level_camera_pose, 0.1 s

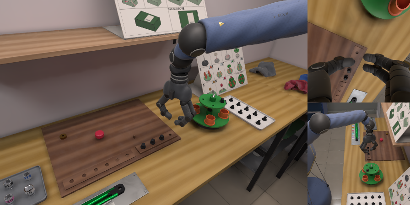R 108 478 597, 2 100 -2, 82 -2 -57, 22, tips 0 -23 159, 15 21 160, -15 22 161. Base. Camera 574, 3 55 83, 100 -6 0
R527620399502600498582498443022t500500500i500500500m500500500 B500500500

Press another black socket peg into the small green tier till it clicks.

R520626395501600498585498448021m500501500
